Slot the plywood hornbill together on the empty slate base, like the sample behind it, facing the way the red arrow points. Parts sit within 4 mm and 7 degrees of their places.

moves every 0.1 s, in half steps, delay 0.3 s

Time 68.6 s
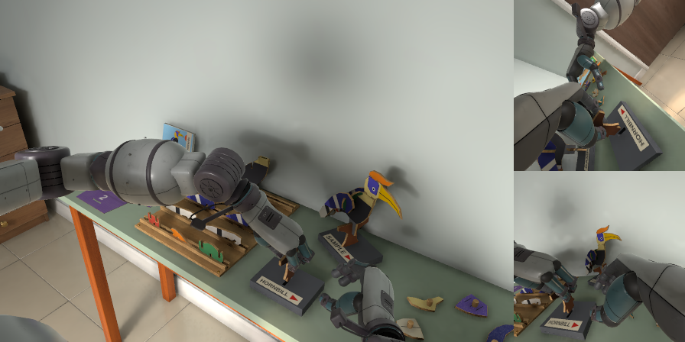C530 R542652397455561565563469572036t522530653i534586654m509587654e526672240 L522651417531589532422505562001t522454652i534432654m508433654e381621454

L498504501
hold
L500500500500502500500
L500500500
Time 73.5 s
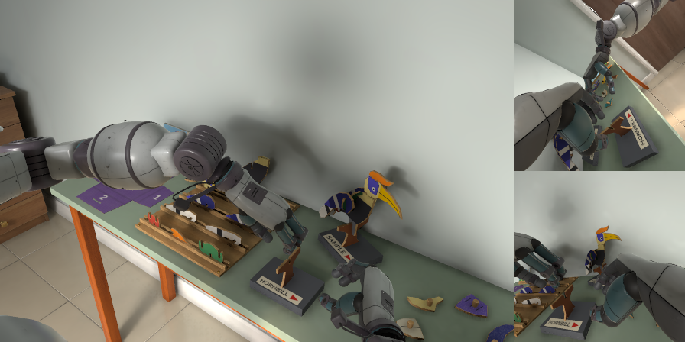C530 R543652397455561565563469572036t522530653i534586654m509587654e526672240 L514638420531591526415514551033t521469653i533415654m509415654e373616456

L484490567482470487500
L484490567481470486500
L484492567480470487500
L483492566481470489500e461512492
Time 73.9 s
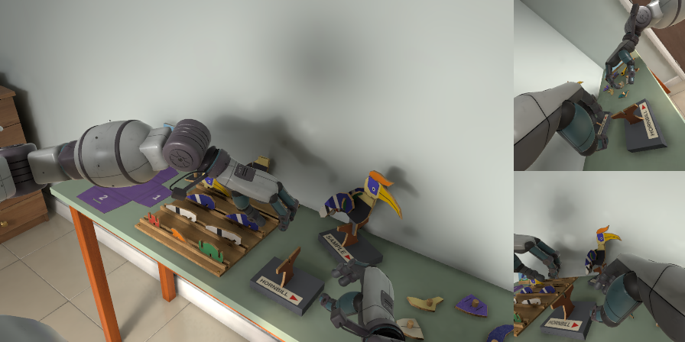C530 R543652397455561565563469572036t522530653i534586654m509587654e526672240 L511636434534592520408528529033t521469653i533415654m509415654e362620455

L483492566481470489500e466510491
L485490566481470486500e469514489
L484492567481470486500
L483492566482470487500
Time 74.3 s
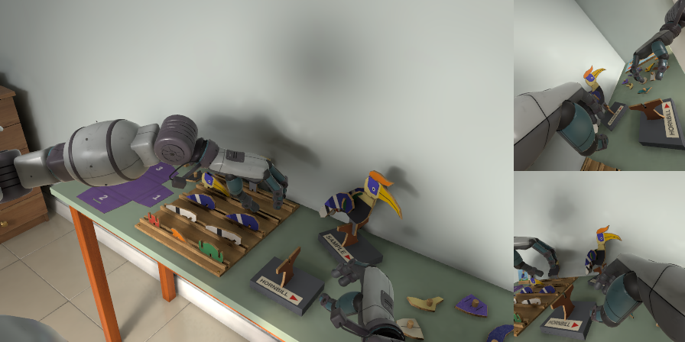C530 R542652397455561565563469572036t522530653i534586654m509587654e526672240 L508634448539591514408539503033t521469653i533415654m509415654e354623453

L484492565481470489500
L484492565481470489500
L484492565482470487500
L484492565482470487500
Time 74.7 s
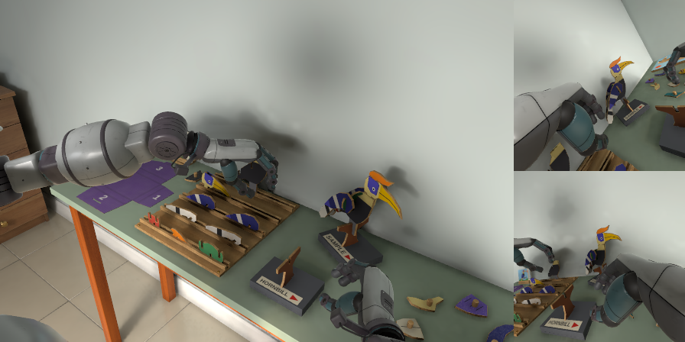C530 R542652397455561565563469572036t522530653i534586654m509587654e526672240 L505632462545589510414546477033t521469653i533415654m509415654e348626450

L484492567482470487500
L484492565480470487500
L484492565480468487500
L484494565482470487500e506518494
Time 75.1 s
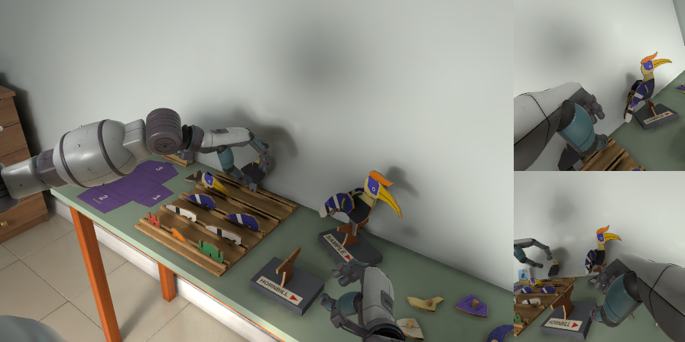C530 R542652397455561565563469572036t522530653i534586654m509587654e526672240 L502630476551586507426548452033t521469653i533415654m509415654e345631448

L484494565484470489500e507514496
L483502566485472491500
L484510565485476491500
L485522566487480491500
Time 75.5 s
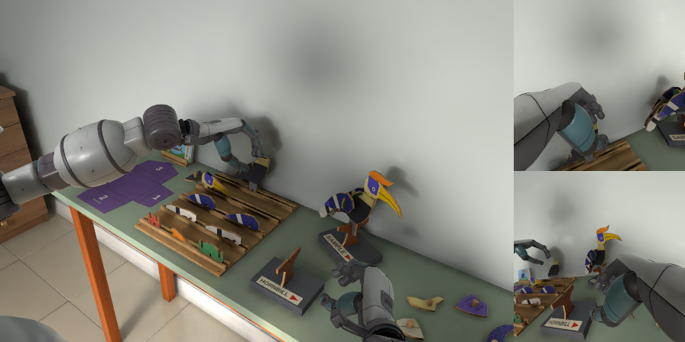C530 R542652397455561565563469572036t522530653i534586654m509587654e526672240 L498628490557582506444545431033t521469653i533415654m509415654e346635446

L488528562491484494500
L487532551495488496500
L489530535496492498500
L494522520
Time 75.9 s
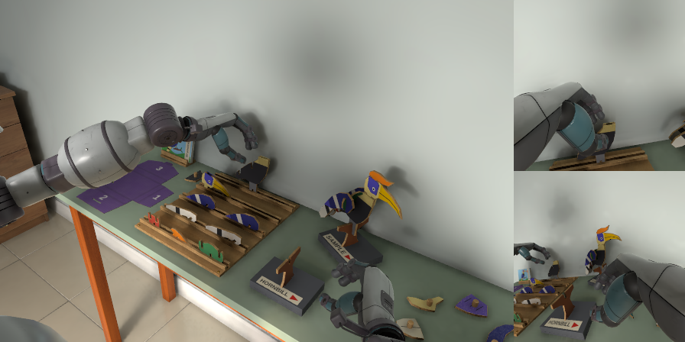C530 R542652397455561565563469572036t522530653i534586654m509587654e526672240 L495631504561579507459540418033t521469653i533415654m509415654e347638445

L498514508499498498500
hold
hold
hold
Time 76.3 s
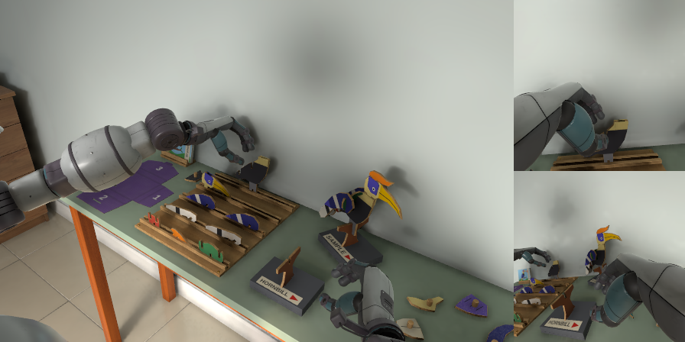C530 R542652397455561565563469572036t522530653i534586654m509587654e526672240 L494636511562578508464538415033t521469653i533415654m509415654e348641443

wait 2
L503506501
L504512500
L506520498502500499500
L510524496e501510494
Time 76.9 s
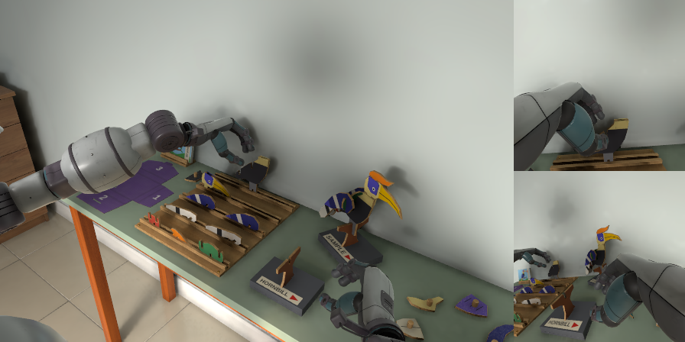C530 R542652397455561565563469572036t522530653i534586654m509587654e526672240 L494637511563578508464538415033t521469653i533415654m509415654e348642443

L512530497
L512534497
L513538494
L513536494
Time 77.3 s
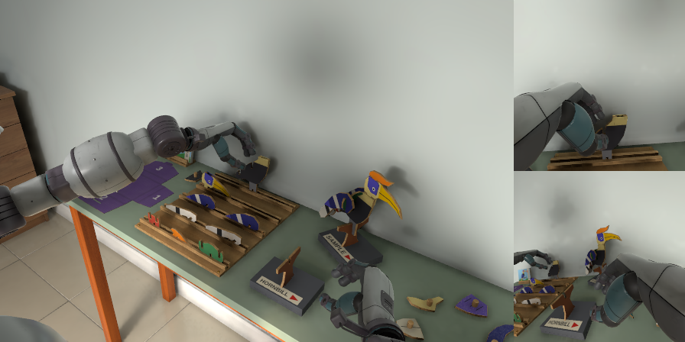C530 R542652397455561565563469572036t522530653i534586654m509587654e526672240 L495641511563577508464538415033t521469653i533415654m509415654e348643442

L510534494
L509532492
L506526494
L503518493
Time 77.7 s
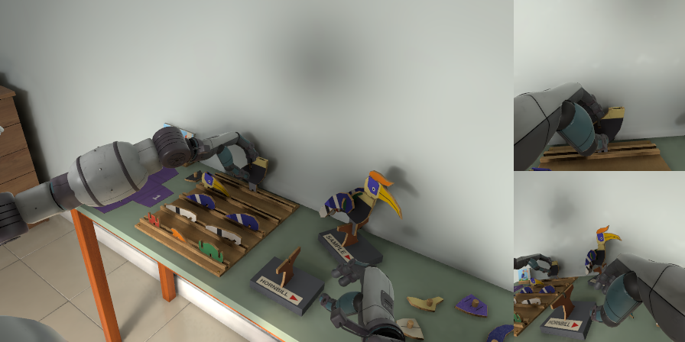C530 R542652397455561565563469572036t522530653i534586654m509587654e526672240 L498648510563577508464538415033t521469653i533415654m509415654e350647440

L501510494
L502506496
hold
hold
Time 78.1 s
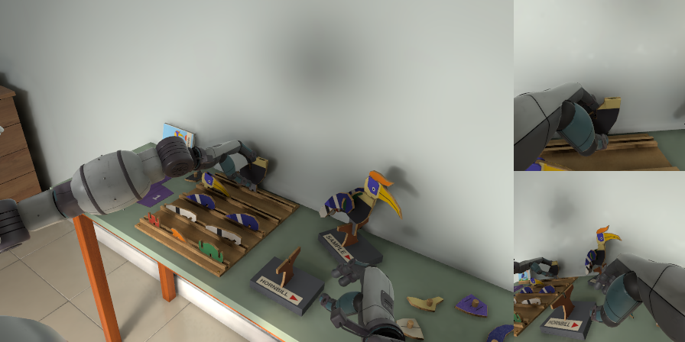C530 R542652397455561565563469572036t522530653i534586654m509587654e526672240 L499654509563577509464538415033t521469653i533415654m509415654e351650438

hold
Lt501491501
Lt503482497
Lt503480496
Lt503479494
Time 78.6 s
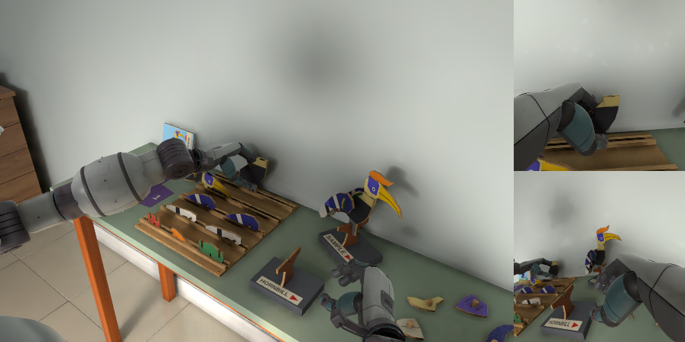C530 R542652397455561565563469572036t522530653i534586654m509587654e526672240 L499655508563577509464538415033t521469653i533415654m509415654e352651438

Lt503483495
Lt503485495
Lt502490497
Lt501489496
